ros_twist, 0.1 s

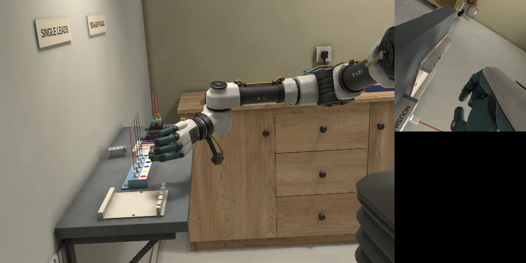R 554 -383 941, 98 6 -17, -5 100 4, 3, tips 17 34 107, 18 60 108, 6 44 72, -10 40 65, -22 39 59. Base. Camera 486 580 1267, -5 -96 -28, -99 8 -7

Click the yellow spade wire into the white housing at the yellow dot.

twist: {linear: {x: -0.131, y: 0.254, z: 0.017}, angular: {x: 0.10, y: 0.18, z: 0.73}}
gripper: {position: 0.002}
thumb: {thumb_x: 0.000, thumb_y: 0.000, thumb_z: 0.000}
index: {index_x: 0.000, index_y: 0.000, index_z: 0.000}
middle: {middle_x: 0.000, middle_y: 0.000, middle_z: 0.000}
ring: {ring_x: 0.000, ring_y: 0.000, ring_z: 0.000}
little: {little_x: 0.000, little_y: 0.000, little_z: 0.000}
cmd_vel: {linear: {x: 0.000, y: 0.000}, angular: {z: 0.00}}
